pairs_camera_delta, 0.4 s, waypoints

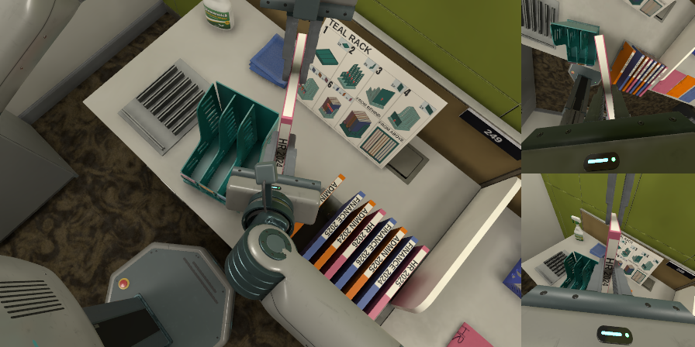R 39 -56 620, 15 -62 77, 98 18 -5, 18. L 59 -171 603, -6 58 81, 98 18 -6, 18. Camera 1139, 0 -27 -96

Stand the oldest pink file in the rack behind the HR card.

R: position x=+0 y=+0 z=-2 rotation rx=+0.7 ry=+0.1 rz=+0.1 grip=+1 | L: position x=+0 y=+0 z=+0 rotation rx=+0.0 ry=+0.0 rz=+0.1 grip=-18
